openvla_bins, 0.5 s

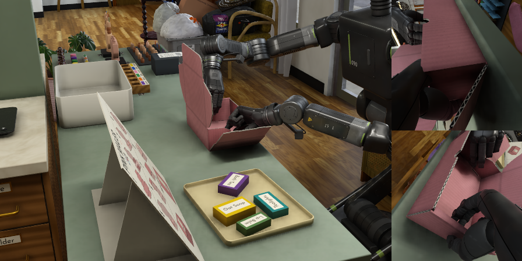R 52 -70 1682, -22 89 39, 20 43 -88, 14, tips 15 32 123, 23 61 124, 6 62 123, -10 40 61, -21 40 55. L 100 23 1486, -78 62 7, 30 47 -83, 0, tips 12 -41 124, 25 -52 126, 4 -53 124, -10 -43 56, -22 -42 51. Base. Camera 636, -3 -92 -39

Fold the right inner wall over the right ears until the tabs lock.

128 128 129 125 126 127 0 128 128 128 128 128 128 128 129 129 128 128 126 128 129 126 128 128 128 128 128 127 0 128 128 128 128 128 128 128 128 128 128 128 128 128 128 128 128 128 128
